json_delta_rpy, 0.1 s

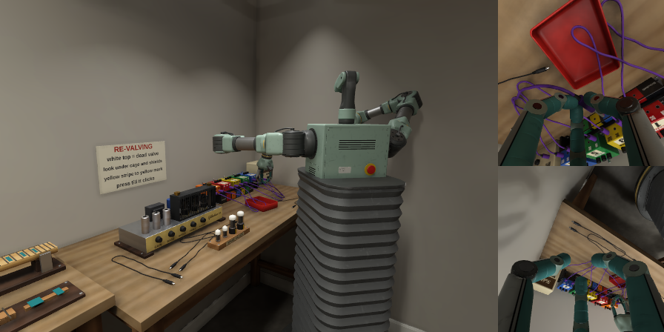R 526 -224 275, 27 32 -91, -76 64 0, 33, tips 0 -24 147, 21 12 146, -21 12 147. L 446 258 131, 18 13 -97, -57 82 0, 7, tips 0 12 145, 7 -9 143, -4 -9 143. Base. Camera -987 553 482, 97 -15 -17, -15 -99 1

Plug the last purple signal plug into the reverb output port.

{"right": {"position": {"x": 0.0, "y": -0.3, "z": -0.1}}, "left": {"position": {"x": -1.8, "y": 2.6, "z": 0.0}, "rotation": {"roll": 0.0, "pitch": 0.0, "yaw": 0.5}, "grip": 0.14}, "base": {"forward": -0.2, "left": 0.3, "turn_left": -0.4}}
